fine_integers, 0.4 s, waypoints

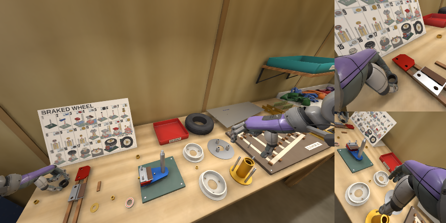R 421 -269 1068, 1 0 -100, 72 70 0, 74, tips 15 2 124, 24 91 125, 6 91 125, -10 40 66. L 397 473 835, -1 -45 -89, -100 2 0, 14, tips 16 -25 125, 15 -66 126, 6 -44 74, -10 -40 66. Base. Head 1 33. Camera 160 1 1372, 84 2 -54, 2 -100 0
42114,-26913,106845,12151,28870,-18,7440,1466,203,12437,2365,9138,12516,644,9147,12527,-1022,4040,6607,39704,47286,83493,19373,-19778,4690,1445,1595,-2547,12462,1502,-6621,12572,634,-4361,7375,-999,-4016,6573,0,0,0,200,5728

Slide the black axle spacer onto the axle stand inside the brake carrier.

42099,-26859,106857,12151,28869,-23,7460,1476,243,12435,2361,9134,12512,638,9150,12526,-1021,4040,6617,39586,47268,83343,19297,-19847,4624,0,1595,-4147,12062,1702,-5021,12072,641,-4373,6859,-998,-4019,6048,-66,-20,0,220,5703
